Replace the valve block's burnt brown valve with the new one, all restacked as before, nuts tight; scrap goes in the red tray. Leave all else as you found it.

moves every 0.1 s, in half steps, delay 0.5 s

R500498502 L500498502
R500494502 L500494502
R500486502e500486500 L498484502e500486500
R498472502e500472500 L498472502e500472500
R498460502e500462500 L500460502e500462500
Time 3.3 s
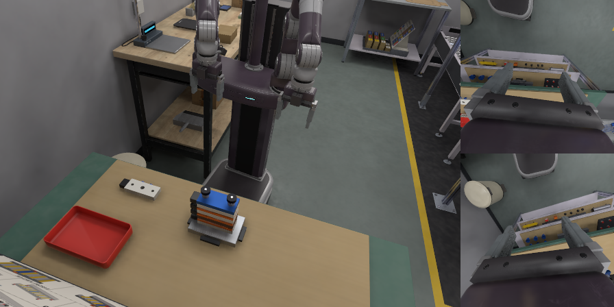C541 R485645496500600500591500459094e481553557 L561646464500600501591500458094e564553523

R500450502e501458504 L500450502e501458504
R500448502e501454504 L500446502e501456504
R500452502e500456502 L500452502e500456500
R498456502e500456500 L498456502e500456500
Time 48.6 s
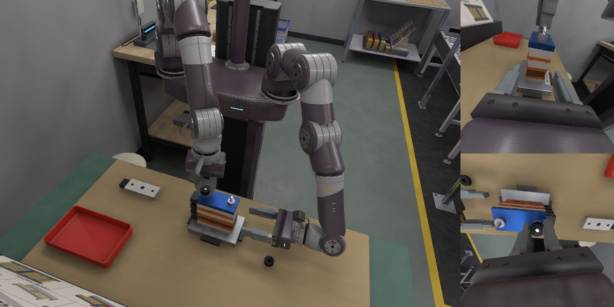C541 R491657389500600499400499498026e476550437 L520673380406511531532500595067e563615406

R498498504500550500500 L476496511
R500498504500594500500 L468496513
R500498504500616500500 L465496515
R498500502500620500500 L464496513
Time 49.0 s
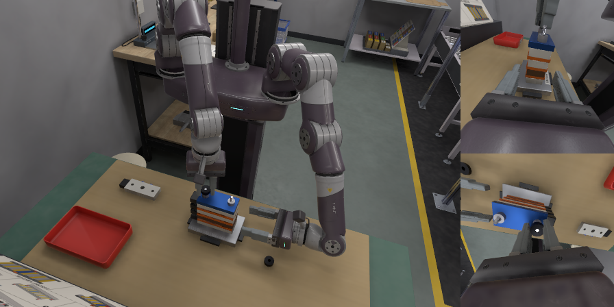C541 R491657389500600499400499492026e476550437 L520673380406511531532500595067e563615406

R498498502500620500500 L468496513
R498498502500620500500 L474498511
R500498504498620500500 L482498509
R500498504498620500500 L488498504
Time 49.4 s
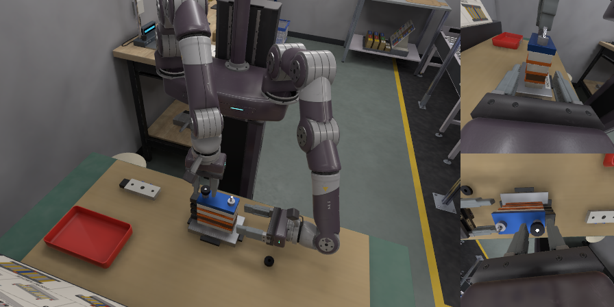C541 R491657389500600500404500527038e476550437 L515673382406511531532500595067e561613406

R500498502500620500500 L494498504
R498498502500620500500
R498498502500620500500
R498498502500618500500
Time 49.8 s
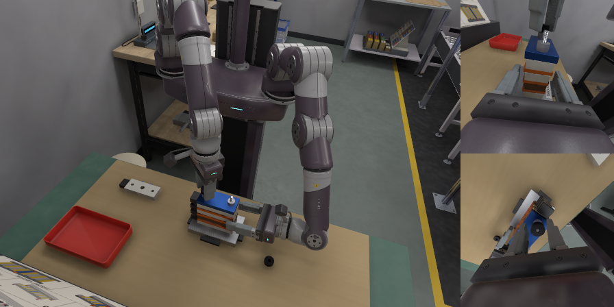C541 R491657389500600500462500592038e476550437 L509673384406511531532500595067e557611406

R498498502500620500500
R498498504500620500500
R500498504500618500500
R500498502500620500500
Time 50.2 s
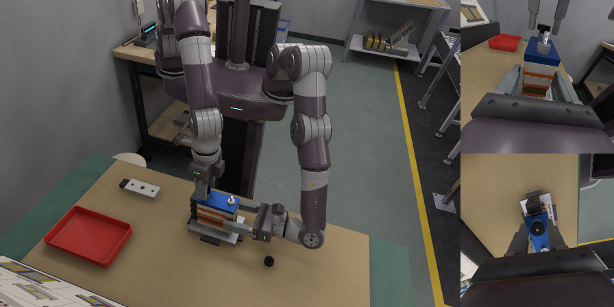C541 R491657389500600499549501587038e476550437 L507673385406511531532500595067e556611406

R498498502500620500500
R498498502500620500500
R498498504498620500500
R498500504498618500500
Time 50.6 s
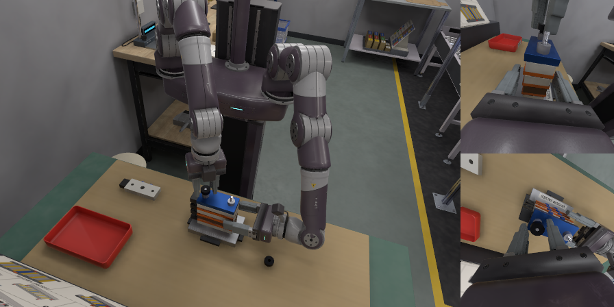C541 R491657389500600500599500517038e476550437 L507673385406511531532500595067e556611406

R500500504500620500500
R500498502500620500500e502500494
R498498502500618500500
R498498502498618500500
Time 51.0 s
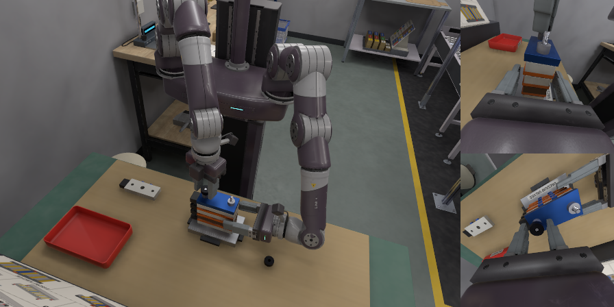C541 R491657389500600500574500433038e476550437 L507673385406511531532500595067e556611406

R498498502498620500500
R500498502500612500462
R500498504500570500500
hold
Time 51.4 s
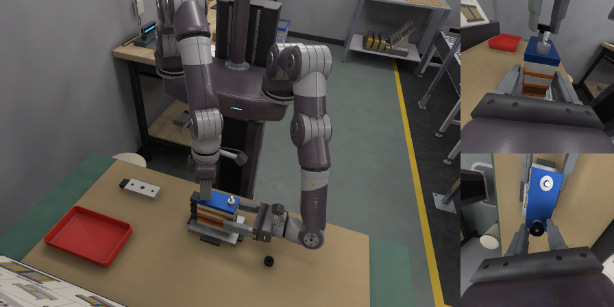C541 R491657389500600500494500400038e476550437 L507673385406511531532500595067e556611406

R498498502500504502500
R498498502500492502500
R498498502498450500500
R498498502498404500500
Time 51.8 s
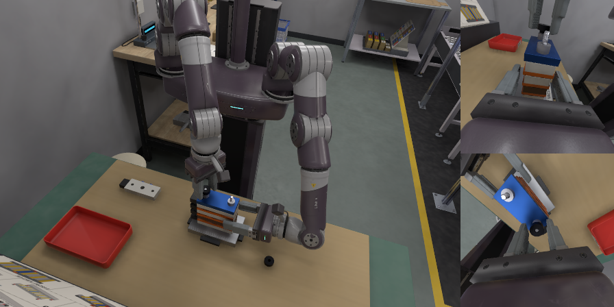C541 R491657389500600500420500441029e476550436 L507673385406511531532500595067e556611406

R498498502500384500500
R498498502500380500500
R498498502500382500500
R498498502500380500500
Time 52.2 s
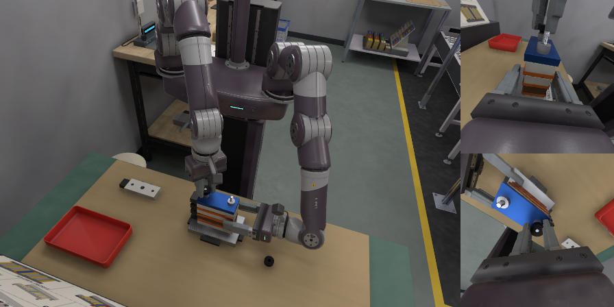C541 R491657389500600500415500448025e476550436 L507673385406511531532500595067e556611406

R498498502500380500500
R498498502502382500500
R498498500502380500500
R498498500500380500500
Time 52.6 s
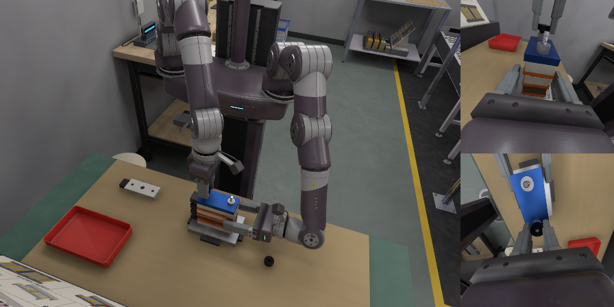C541 R491657390500600500477500403025e476549437 L507673385406511531532500595067e556611406

R498498500500380500500
R498498500500380500500
R498498500500380500500
R498498500500380500500
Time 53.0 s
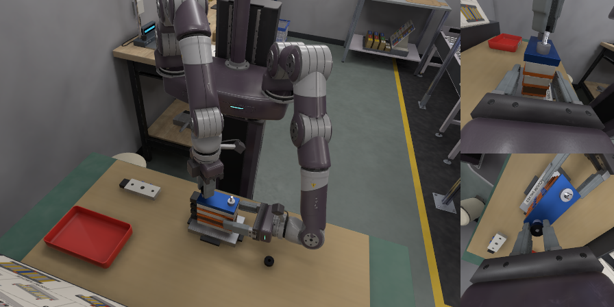C541 R491657390500600499562500421025e476549437 L507673385406511531532500595067e556611406

R500498500500382500500
R500498500500380500500
R500498500500380500500
R500498500500380500500
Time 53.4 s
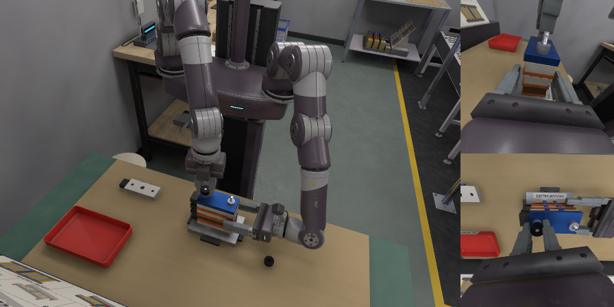C541 R491657390500600500599500488025e476549437 L507673385406511531532500595067e556611406

R500498500500380500500
R500498502500380500500
R500498502500380500500
R500498502502380500500
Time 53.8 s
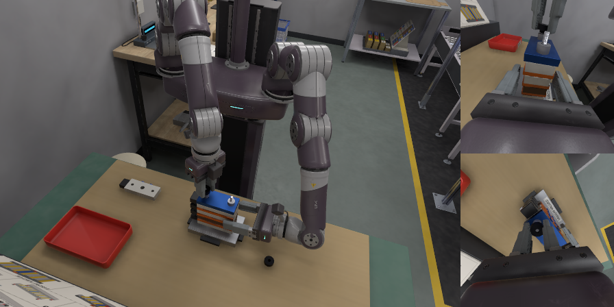C541 R491657390500600500563500578025e476550437 L507673385406511531532500595067e556611406

R500498502502382500500
R500498502502380500500
R500498502502380500500
R500498502500388500500
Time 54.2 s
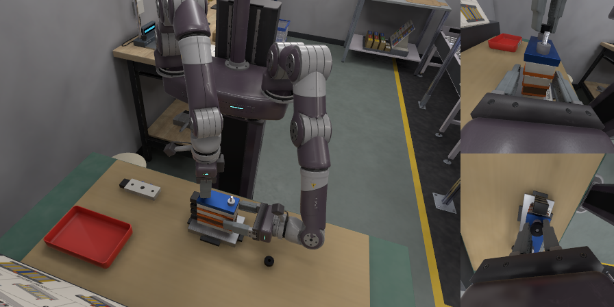C541 R491657390500600499479500598025e476549437 L507673385406511531532500595067e556611406

R500498502500430500500
hold
hold
hold
